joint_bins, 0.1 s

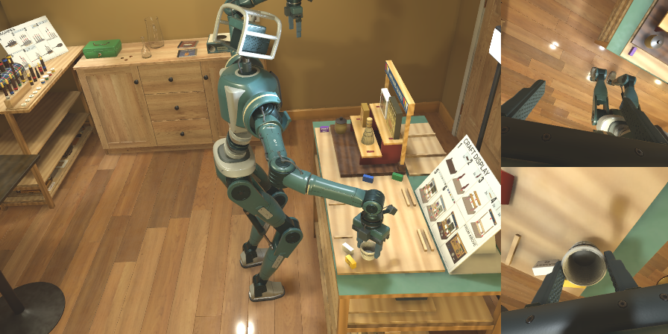R joints 113 100 -120 66 -91 82 -63, 256 -716 890, 0 0 -100, 50 -87 0, 57. L joints -2 133 32 96 138 -107 27, 332 334 1273, 0 0 -100, 0 -100 0, 110. Torso joints 390. Base. Camera -252 -1645 2014, 12 80 -59, 97 -21 -9

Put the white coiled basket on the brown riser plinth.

127 132 138 147 123 137 148 123 128 128 128 128 128 128 128 255 128 128 128 128
